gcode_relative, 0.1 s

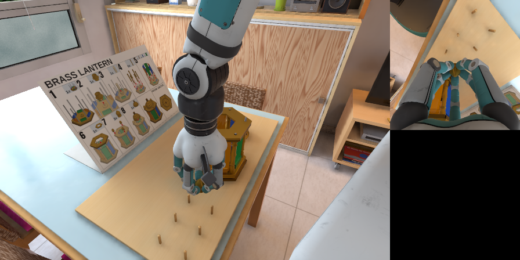R 396 111 110, 0 0 -100, 100 4 0, 18, tips 0 -17 146, 16 -5 146, 10 14 147, -10 14 146, -16 -5 147. Camera 146 329 488, 63 -52 -58, -64 -77 -1

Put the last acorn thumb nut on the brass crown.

G91 G1 X1.9 Y-7.9 Z15.2 A0.0 B-0.1 C7.8 S3.1
M100 (thumb) 0.0 1.0 0.0
M100 (middle) -1.0 -1.1 -0.1
M100 (ring) 1.1 -1.1 -0.1
